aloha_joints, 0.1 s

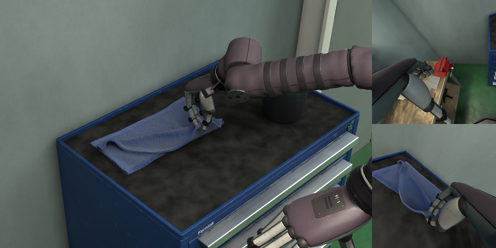R joints 70 30 44 82 -65 37 41, 548 -719 1025, 0 0 -100, 72 -69 0, 2, tips 14 30 141, 20 47 141, 4 47 141, -13 42 136, -27 45 120. L joints -11 8 42 95 132 -74 -123, 411 -51 1264, 0 0 -100, -100 0 0, 114, tips 15 24 137, 21 -109 141, 4 -109 141, -13 -110 136, -28 -111 118. Torso joints 539. Camera 584 535 1916, 0 -81 -58, -100 -1 2
[-0.187, 0.138, 0.731, 1.654, 2.311, -1.292, -2.151, 1.00, 0.015, 0.024, 0.137, 0.021, -0.109, 0.141, 0.004, -0.109, 0.141, -0.013, -0.110, 0.136, -0.028, -0.111, 0.118, 1.218, 0.521, 0.767, 1.435, -1.140, 0.647, 0.716, 0.02, 0.014, 0.030, 0.141, 0.020, 0.047, 0.141, 0.004, 0.047, 0.141, -0.013, 0.042, 0.136, -0.027, 0.045, 0.120, 0.539]

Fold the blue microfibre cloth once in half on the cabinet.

[-0.188, 0.139, 0.732, 1.652, 2.311, -1.294, -2.151, 1.00, 0.015, 0.024, 0.137, 0.021, -0.109, 0.141, 0.004, -0.109, 0.141, -0.013, -0.110, 0.136, -0.028, -0.111, 0.118, 1.118, 0.592, 0.767, 1.178, -1.130, 0.843, 0.707, 0.00, 0.017, 0.050, 0.134, 0.019, 0.037, 0.137, 0.004, 0.041, 0.139, -0.013, 0.042, 0.136, -0.027, 0.045, 0.120, 0.538]
